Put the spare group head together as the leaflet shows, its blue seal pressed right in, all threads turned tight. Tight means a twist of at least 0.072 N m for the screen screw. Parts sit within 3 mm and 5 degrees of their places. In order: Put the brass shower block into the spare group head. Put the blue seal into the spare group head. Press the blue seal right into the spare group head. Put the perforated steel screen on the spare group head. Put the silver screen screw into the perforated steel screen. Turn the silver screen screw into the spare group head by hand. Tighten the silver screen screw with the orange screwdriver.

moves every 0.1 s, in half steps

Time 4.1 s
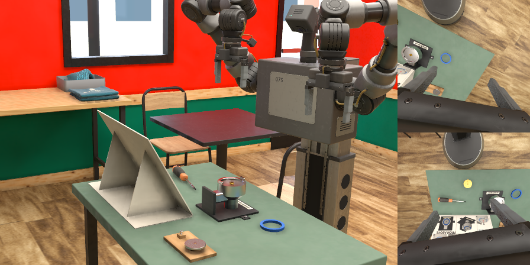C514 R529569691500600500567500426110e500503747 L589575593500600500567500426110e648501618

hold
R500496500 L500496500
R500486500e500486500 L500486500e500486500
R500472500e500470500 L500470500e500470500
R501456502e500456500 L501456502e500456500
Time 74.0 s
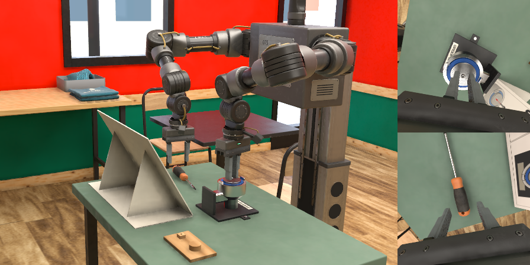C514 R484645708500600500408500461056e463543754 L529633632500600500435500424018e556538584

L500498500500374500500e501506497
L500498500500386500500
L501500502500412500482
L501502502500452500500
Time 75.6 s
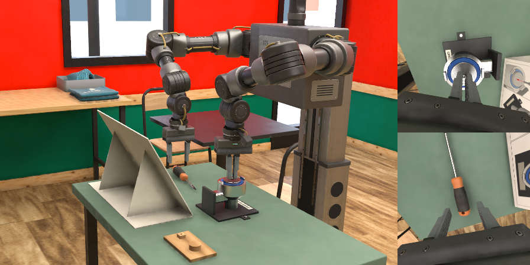C514 R484645708500600500408500461056e463543754 L529633632500600500400500492007e555537585

L499500496498632501500e495490504
L497500497500632500500
L497500497500632500500
L497500497501634502500e499492503
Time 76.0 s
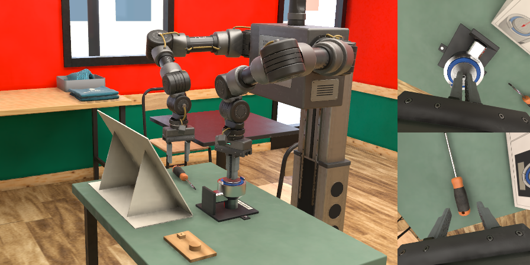C514 R484645708500600500408500461056e463543754 L529633632501600500431500573007e555536585

L497500497501634502500
L497500499501632502500
L497500499501634502500e497486503
L496500500501634502500
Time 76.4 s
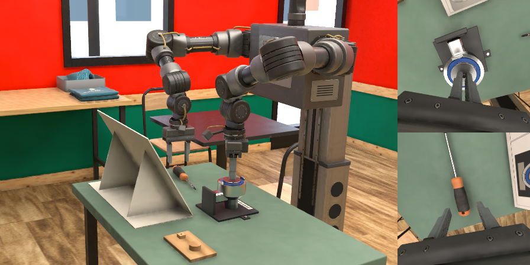C514 R484645708500600500408500461056e462543754 L529633632500600500515500599007e554534586

L496500500501634502500
L496500500501632502500
L496500501501632502500e497490503
L496500501500632500500
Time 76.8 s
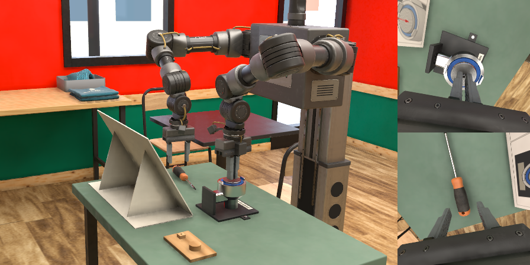C514 R484645708500600500408500461056e463543754 L529633632500600500587500550007e554532586

L498500501500632500500
L498500501500634500500
L498500501501626502500e496490506
L498500501501614502500
